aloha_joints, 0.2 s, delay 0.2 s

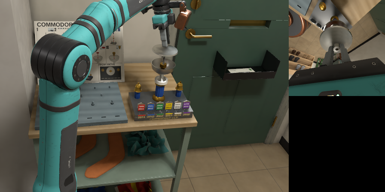R joints 24 4 82 -15 92 84, 619 -314 1095, -8 -24 -97, 94 -33 0, 21. Camera -502 -244 1590, 82 0 -57, 5 -100 8
[0.424, 0.069, 1.431, -0.255, 1.614, 1.470, 0.19]

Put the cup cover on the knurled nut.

[0.423, 0.065, 1.449, -0.263, 1.593, 1.478, 0.00]
